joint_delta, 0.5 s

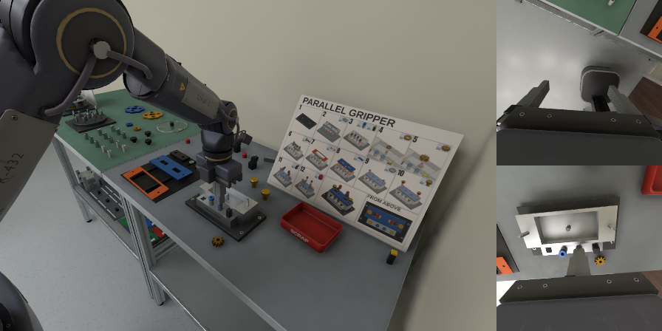R joints 5 38 -7 84 -19 56 16, 527 -313 75, 0 0 -100, -28 -96 0, 0. L joints -1 13 -3 94 -20 74 3, 433 297 230, 0 0 -100, 0 -100 0, 110. Torso joints 528. Base. Camera 93 -574 494, 78 33 -53, 41 -91 4

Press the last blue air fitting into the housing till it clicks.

R485464488505502508533500 L500499500499500502500500 T499 B500500500
